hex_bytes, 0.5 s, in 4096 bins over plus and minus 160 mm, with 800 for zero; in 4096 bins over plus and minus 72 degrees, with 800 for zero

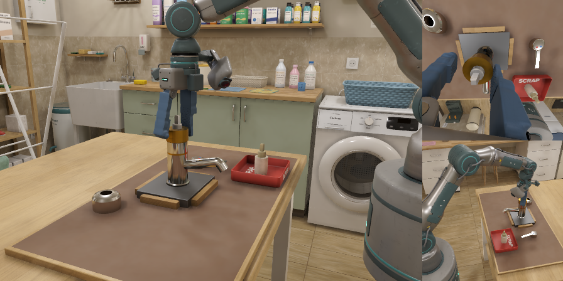R -59 195 799, 0 100 -1, 65 0 76, 66. Camera 354, 0 26 96, 100 -1 0

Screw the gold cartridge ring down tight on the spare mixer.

7F68027FC8008047FCB74
